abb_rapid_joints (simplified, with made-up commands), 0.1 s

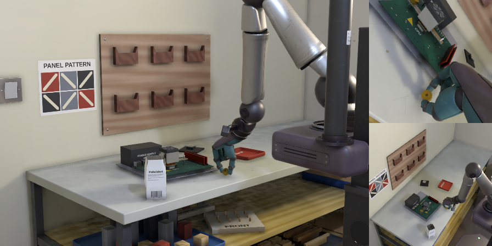R joints -41 39 -15 137 20 -30 -3, 395 113 22, 3 -16 -99, 98 20 0, 8, tips 15 30 124, 16 62 125, 7 45 63, -10 42 56, -22 42 51. Torso joints 727. Base. Camera -819 1132 445, 81 -57 -17, -58 -82 0
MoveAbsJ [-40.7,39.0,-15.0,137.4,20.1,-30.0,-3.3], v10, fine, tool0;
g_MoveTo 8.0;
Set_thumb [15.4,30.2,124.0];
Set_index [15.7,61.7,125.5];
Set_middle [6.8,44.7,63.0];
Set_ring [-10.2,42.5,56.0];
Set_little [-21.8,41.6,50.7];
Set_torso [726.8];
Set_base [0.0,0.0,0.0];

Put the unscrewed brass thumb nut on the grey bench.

MoveAbsJ [-19.4,37.7,-3.9,138.6,-2.5,-33.5,9.3], v1000, fine, tool0;
g_MoveTo 0.0;
Set_thumb [15.9,38.8,121.5];
Set_index [16.9,53.1,123.1];
Set_middle [6.8,44.2,63.6];
Set_ring [-10.4,42.5,55.9];
Set_little [-21.4,41.6,50.6];
Set_base [0.2,-0.1,0.0];
